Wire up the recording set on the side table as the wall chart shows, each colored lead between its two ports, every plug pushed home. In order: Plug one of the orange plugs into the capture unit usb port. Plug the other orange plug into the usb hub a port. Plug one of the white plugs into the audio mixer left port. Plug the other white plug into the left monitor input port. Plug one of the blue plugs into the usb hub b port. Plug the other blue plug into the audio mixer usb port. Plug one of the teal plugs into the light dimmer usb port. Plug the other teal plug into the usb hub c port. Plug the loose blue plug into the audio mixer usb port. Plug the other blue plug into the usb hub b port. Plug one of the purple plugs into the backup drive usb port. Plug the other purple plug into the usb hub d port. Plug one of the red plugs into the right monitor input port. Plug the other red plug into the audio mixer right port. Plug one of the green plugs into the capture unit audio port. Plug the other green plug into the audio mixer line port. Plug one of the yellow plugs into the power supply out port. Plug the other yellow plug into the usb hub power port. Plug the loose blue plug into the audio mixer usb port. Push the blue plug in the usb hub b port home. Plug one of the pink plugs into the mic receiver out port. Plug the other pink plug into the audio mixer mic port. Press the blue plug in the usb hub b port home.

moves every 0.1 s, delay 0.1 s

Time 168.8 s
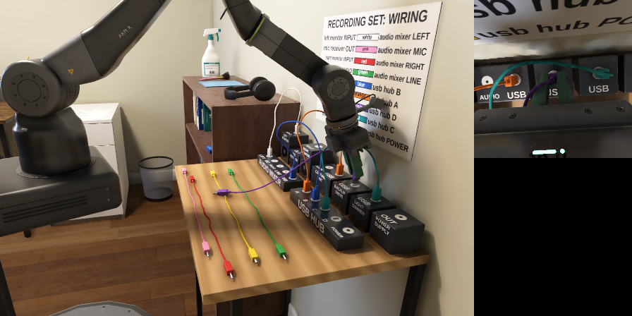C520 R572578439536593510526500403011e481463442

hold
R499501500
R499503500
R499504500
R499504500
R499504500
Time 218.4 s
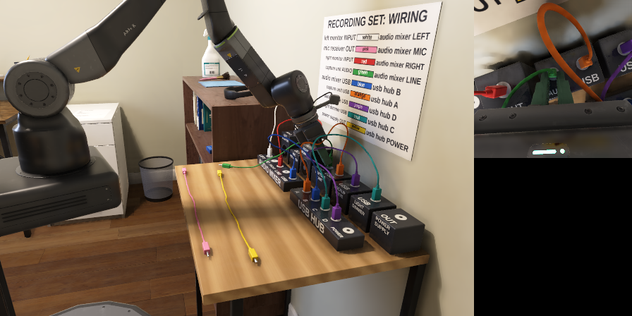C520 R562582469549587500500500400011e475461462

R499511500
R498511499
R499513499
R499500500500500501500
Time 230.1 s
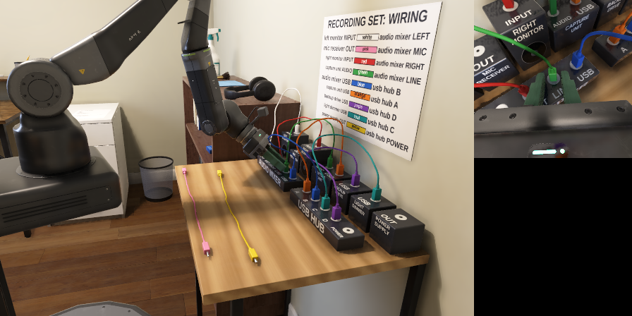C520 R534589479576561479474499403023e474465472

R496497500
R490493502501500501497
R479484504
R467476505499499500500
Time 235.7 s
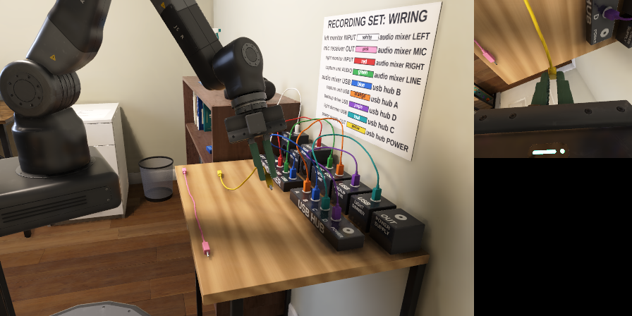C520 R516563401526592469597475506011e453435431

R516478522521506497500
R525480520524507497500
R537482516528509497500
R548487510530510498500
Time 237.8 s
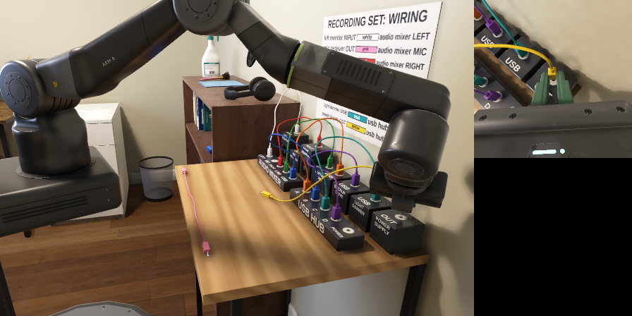C520 R582578399535571561587500450011e489487400

hold
R499499500
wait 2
R498500500
R498501500
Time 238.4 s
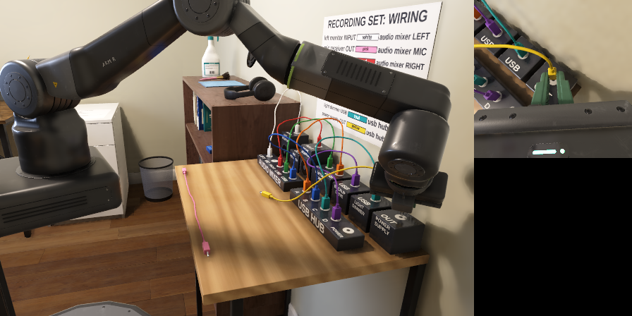C520 R582578399535571561587500450011e489487400

R498502500
R499503500
R499504500
R499504500
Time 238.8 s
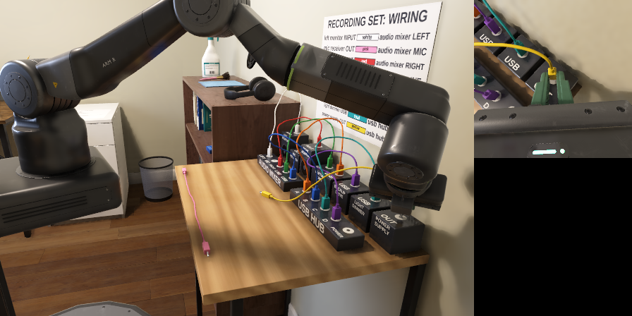C520 R582579399535571561587500450011e490488400

R499505500500500500500
R499506500
R499507500
R499508500
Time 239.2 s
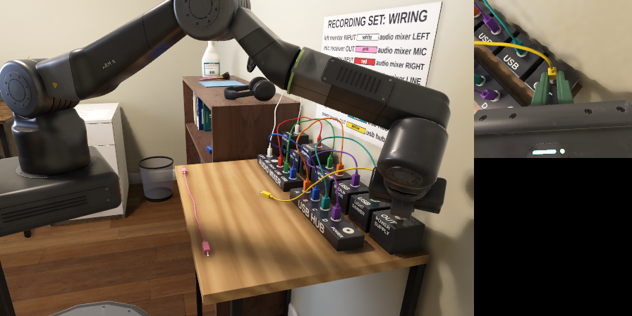C520 R582580399535570562587500451011e490489399

R499509500
R499509500
R499510500
R499512500
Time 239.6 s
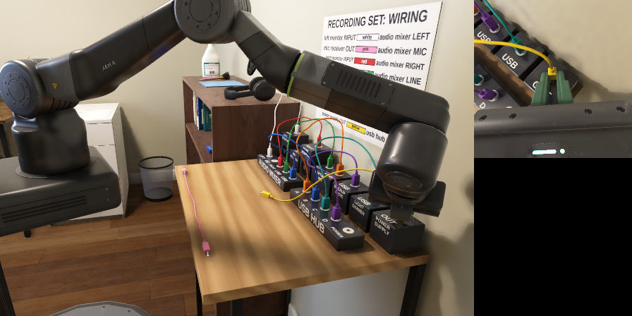C520 R582582399535570562587500451011e490490399

R499500500499500501500
hold
hold
hold
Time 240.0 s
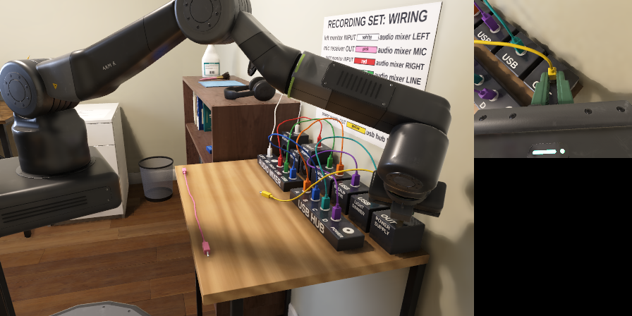C520 R582582399535570562587500451011e490490399

hold
hold
R499499500500500500500
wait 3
R499499500500500500515
R499499500500500500512
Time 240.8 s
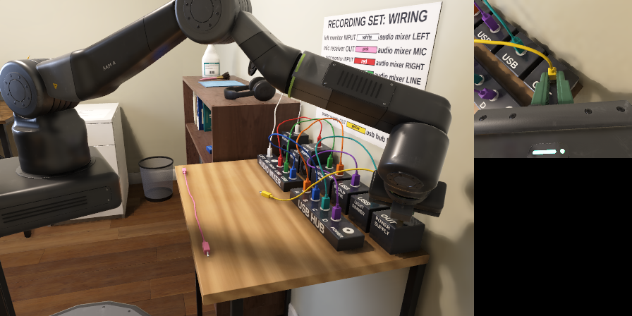C520 R582582399535570562587500451011e490490399

hold
hold
R498497499
R495493495499501500500
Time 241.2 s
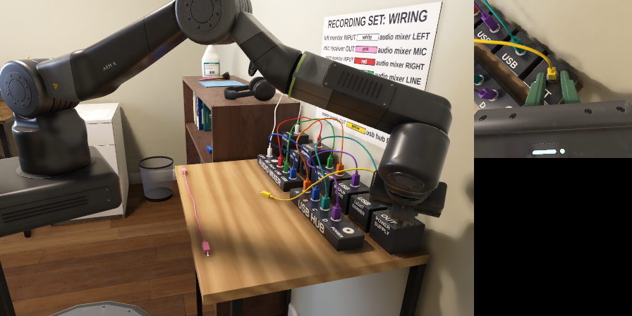C520 R582582399535570562587501451023e490490399

R491486489499501500497
R484476479499501501500
R475472474500502504500
R464476476502505509500
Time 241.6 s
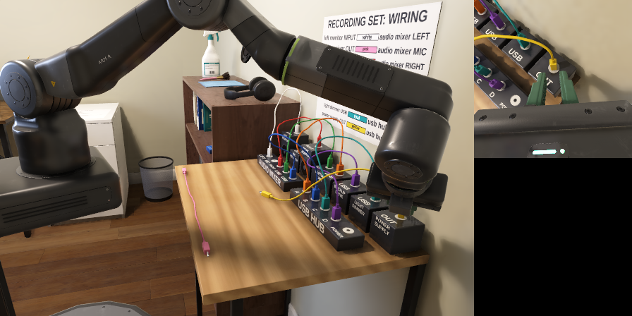C520 R577575392535571561586501449020e487485397

R453487481503509514500
R443497487504513520500
R436503492504516524500
R434506497504518526500
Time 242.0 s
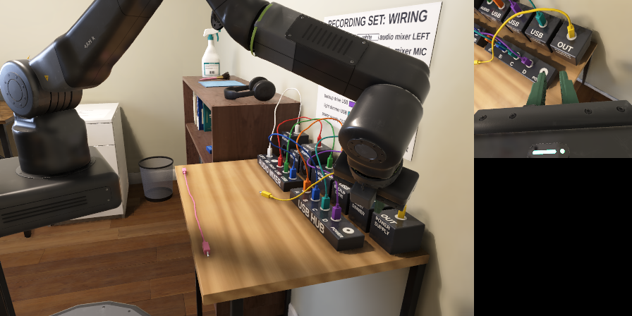C520 R560570386529575560577519439020e479472393

R435506506503519528500
R438506519502521530500
R445506533501523531500
R455505547500523531500
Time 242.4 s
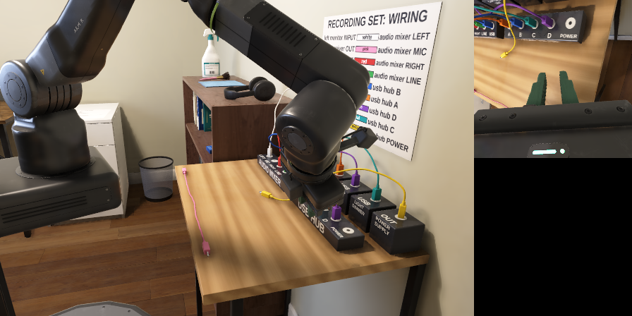C520 R530573390513581557537549422020e471460395

R466504556498521529500
R476504562497520527500
R483505564497520525500
R491506565496520525500
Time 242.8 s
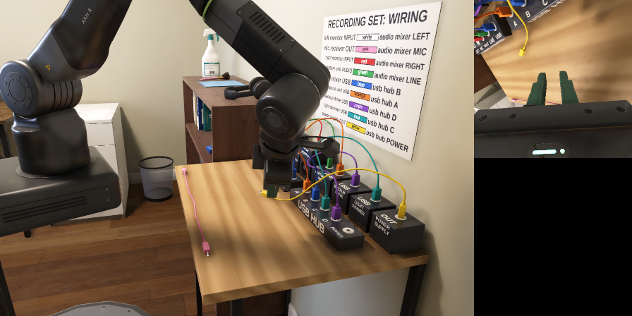C520 R517575413496584554489553416020e469452409

R498508563495520524500
R507510556495519522500
R513511545495517519500
R514512531495514516500
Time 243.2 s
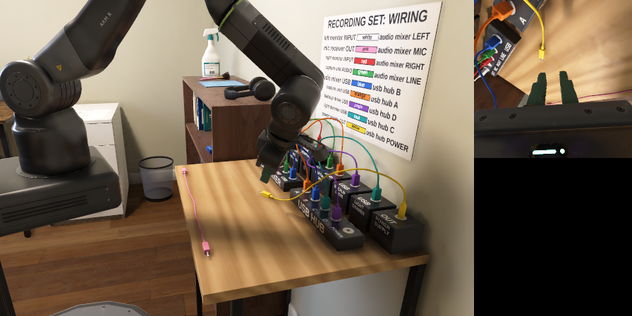C520 R518579438482585550450536421020e474454425

R512512519496511512500
R506511508497508509500
R501509502498506506500
R499505501
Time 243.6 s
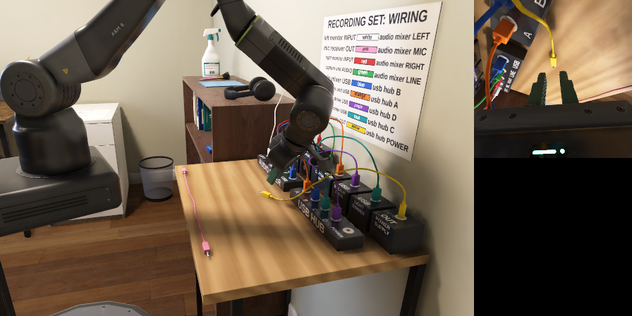C520 R523585445475584548434522428020e481461432

hold
R499499500
hold
R499501501
R497506504
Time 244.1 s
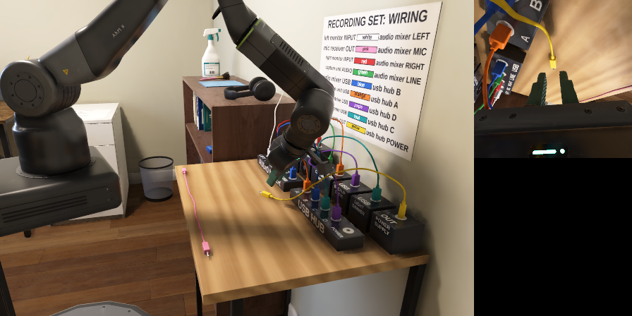C520 R523586445475584549432521429020e481462432

R495512508
R492520513
R492524515
R493520512
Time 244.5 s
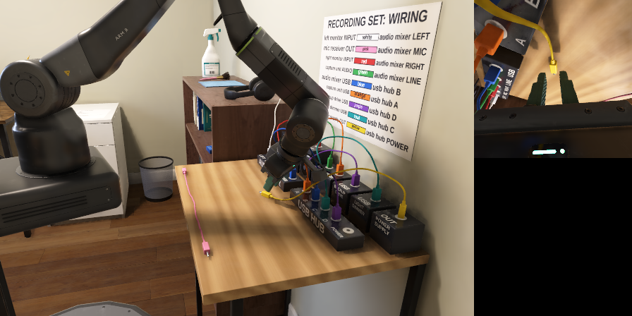C520 R521592450475584549432521429020e483465434

R494513508
R496506504
hold
R499499500500500500480
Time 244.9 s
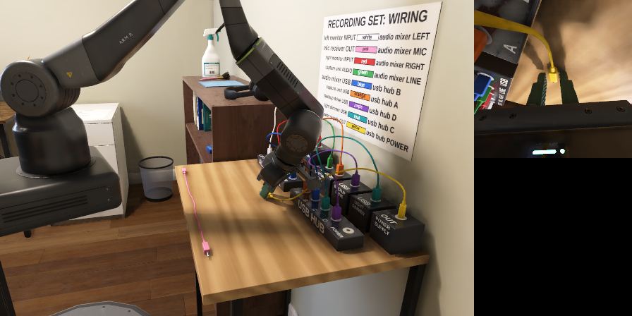C520 R519597453475584549432521429020e486469436

hold
hold
hold
hold
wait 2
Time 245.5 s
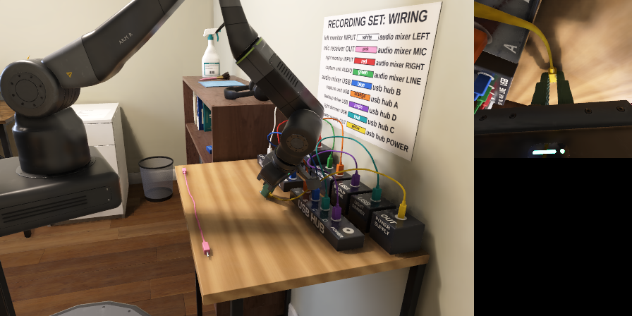C520 R519597452475584549432521429011e486469436

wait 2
R499493500500498498500
R499485500501497497500
R498471500504494494500
R497463498507490489500
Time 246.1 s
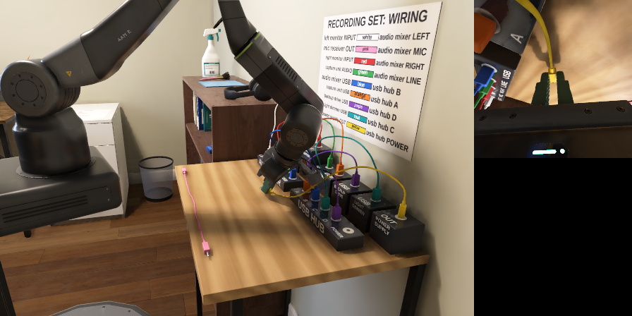C520 R519593452475584549435524427011e484466436

R494466494510483482500
R491475491513478477500
R490483487513476474500
R491487483512475471500
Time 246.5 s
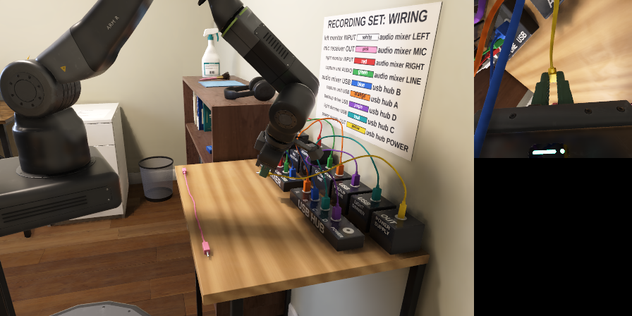C520 R517581450483581557466549420011e476456431

R492486477512475466500
R493481468514476461500
R497478457514478458500
R504491454509478466500
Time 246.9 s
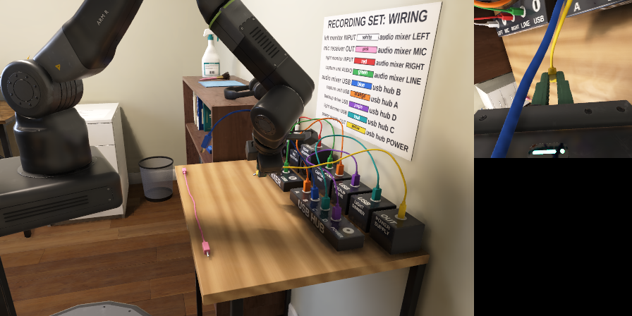C520 R514576439498574567521566428011e472452421

R513497450506479469500
R517496444505480469500
R523496442505482469500
R532498446504484469500
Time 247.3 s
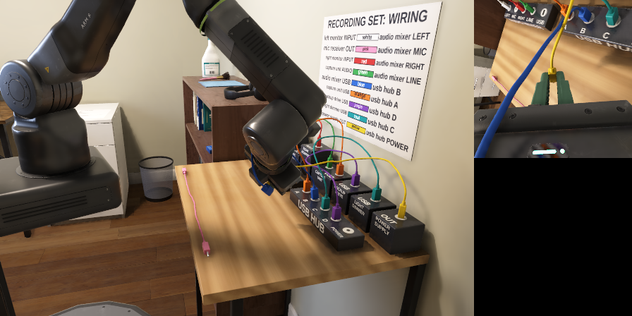C520 R520574416509566575569550447011e471456404

R544501458503485471500
R553504470502487473500
R556506482502489476500
R554508491502492479500
